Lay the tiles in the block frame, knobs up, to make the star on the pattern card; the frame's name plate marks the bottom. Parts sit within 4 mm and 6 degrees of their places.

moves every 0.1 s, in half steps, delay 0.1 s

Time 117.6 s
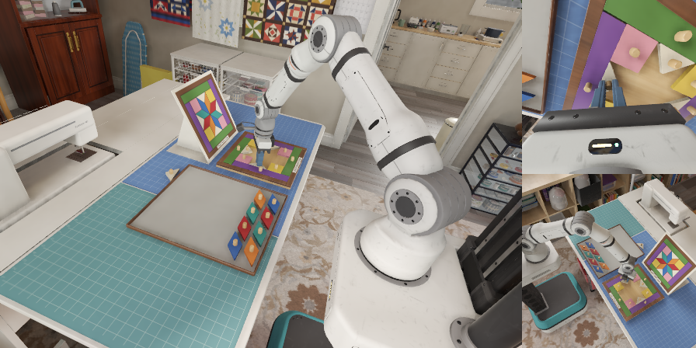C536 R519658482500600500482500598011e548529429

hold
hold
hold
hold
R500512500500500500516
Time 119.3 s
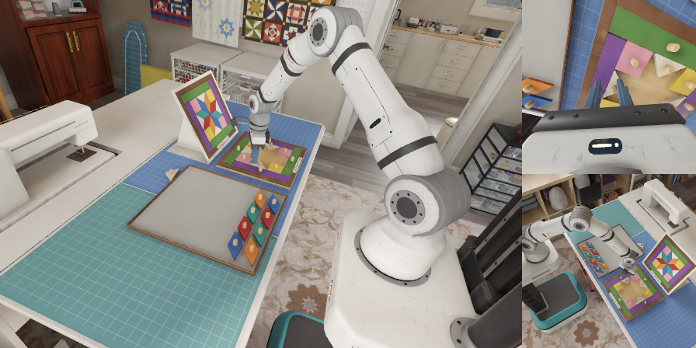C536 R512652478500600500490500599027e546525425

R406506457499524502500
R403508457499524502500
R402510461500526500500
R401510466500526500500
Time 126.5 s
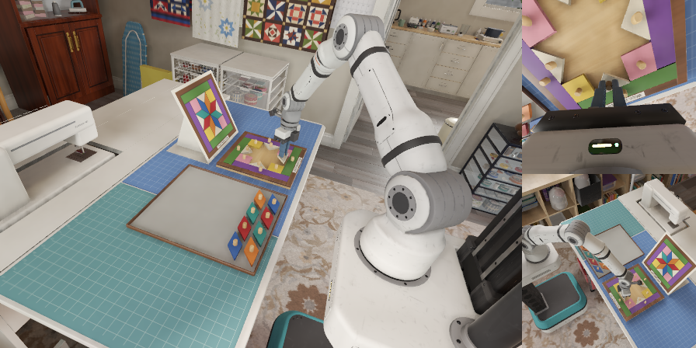C536 R543653496500600500564500577011e563528435

R500514500
R500520500
R500524500
R500524500
R500524500
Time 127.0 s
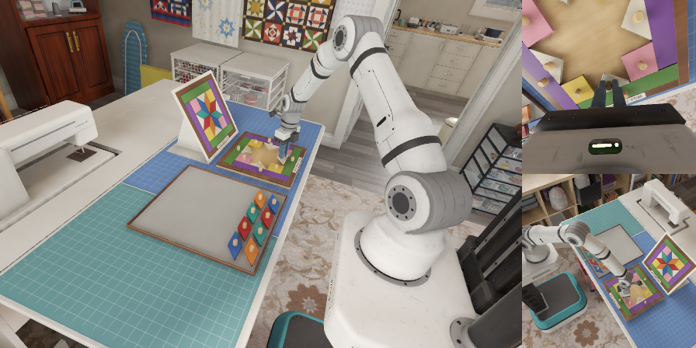C536 R543655496500600500564500577011e563529435

R500524500
R500524500
R500524500
R500524500
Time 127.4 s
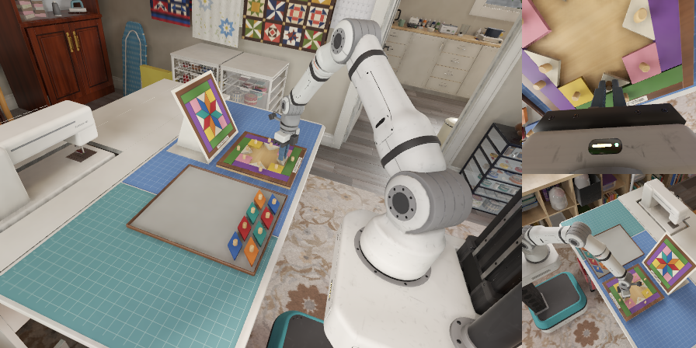C536 R543658496500600500564500577011e562530436

R500526500
hold
R500524500
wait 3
R500524500
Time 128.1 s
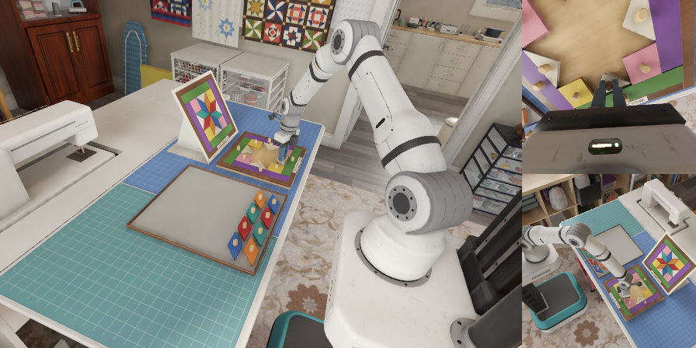C536 R543658496500600500563500577011e562531436

hold
R500526500
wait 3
R500504500
R500508500
R501514498497500500500
R503516497
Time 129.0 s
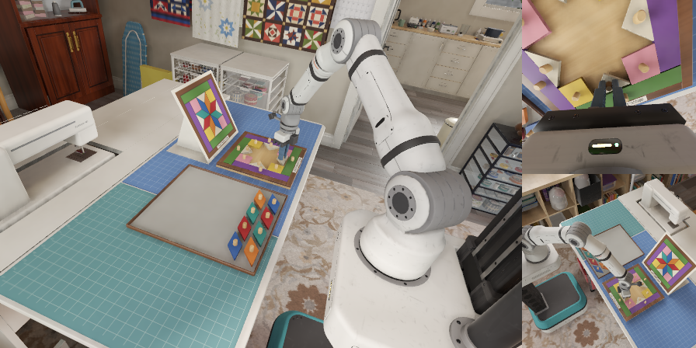C536 R543657496500600500564500577011e562530436

R505512497
R510512495500502500500
R508512496
R504514498
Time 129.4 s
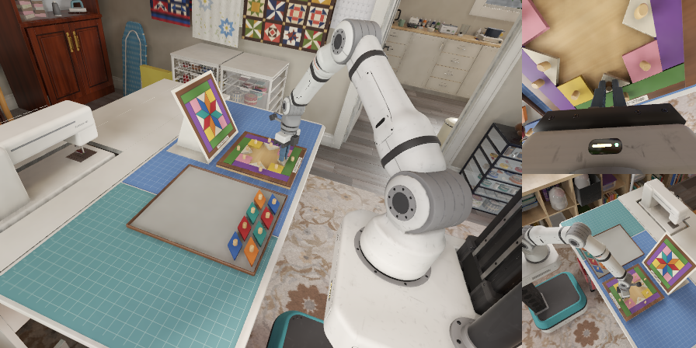C536 R544658495500600499564501577011e563530436

hold
hold
R503514500500500500517
hold
hold
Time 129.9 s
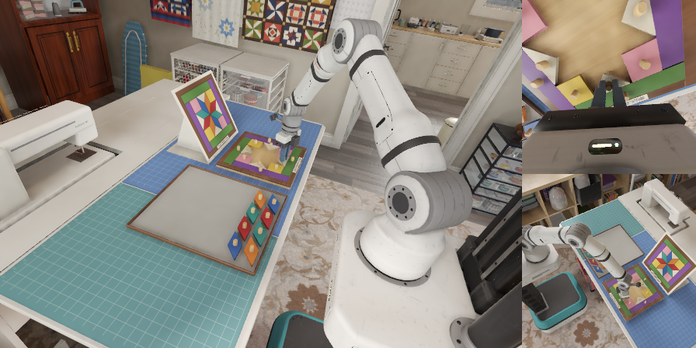C536 R544658495499600500564501577011e563530436

R503514500
hold
hold
R500508500
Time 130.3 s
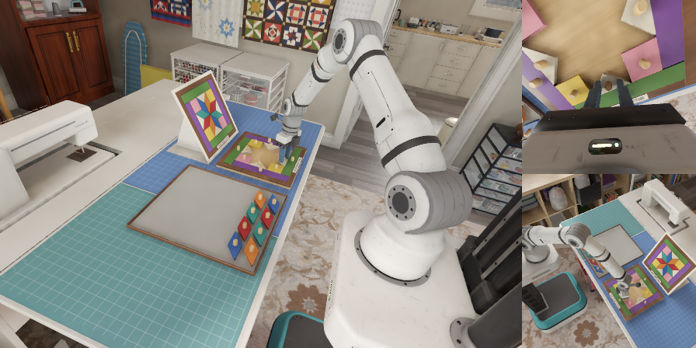C536 R545658495500600500564501577028e563530437

R500494500
R500484497
R500486494
R497494485
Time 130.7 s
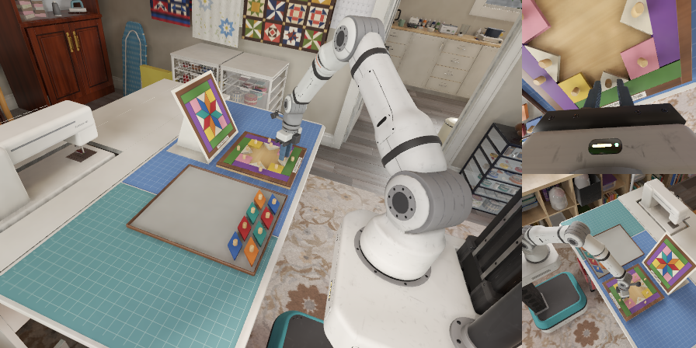C536 R545655495500600500564501577028e564528435

R494498466
R490500444
R485502425498498499500
R483506412
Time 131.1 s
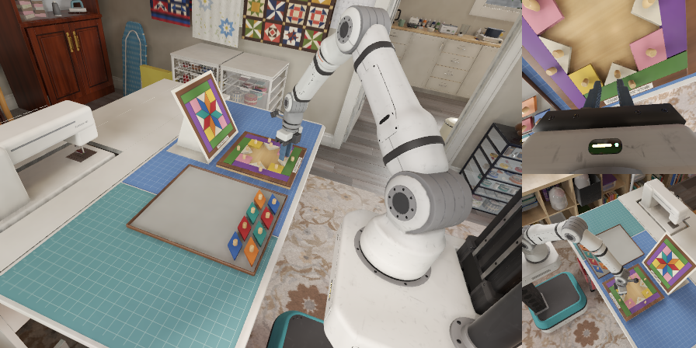C536 R543652488500600500564501577028e563522431

R482508406500498500500
R484510405
R482510404500498500500
R482512404
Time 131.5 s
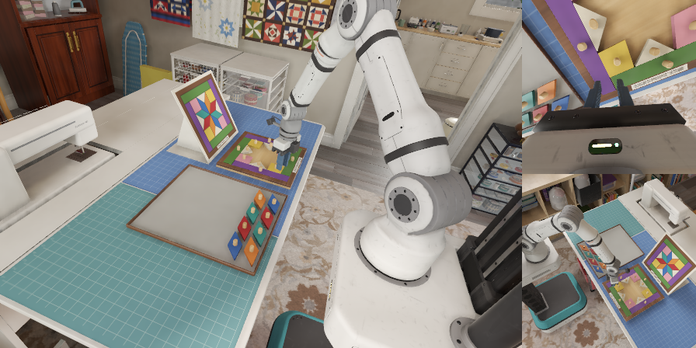C536 R540651468500600500563500578028e559514423

R482514404499496502500
R484514405
R482516406
R484518413498498499500
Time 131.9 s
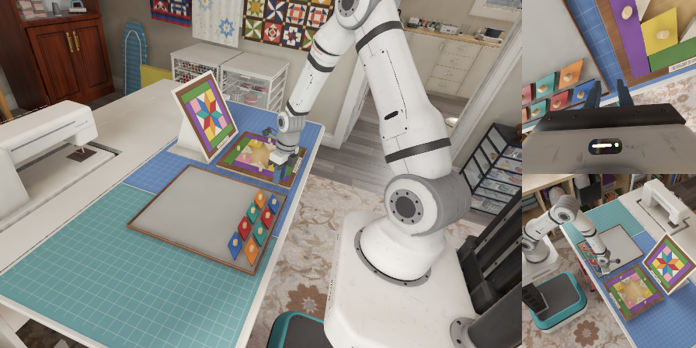C536 R536651447500600500561500579028e555508414

R487518429
R492518448
R495518469
R498516487
